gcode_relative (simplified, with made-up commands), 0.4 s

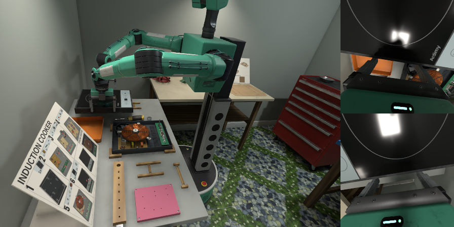R 653 -176 128, 0 -3 -100, 100 0 0, 109. L 652 102 127, 1 3 -100, -100 -1 -1, 108. Base. Camera 561 1035 661, -27 -82 -50, -96 24 12

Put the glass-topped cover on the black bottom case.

T1 G91 G1 X-55.4 Y74.9 Z-0.3 A0.0 B0.0 C0.0 S108.3
T2 G91 G1 X-55.0 Y75.5 Z0.3
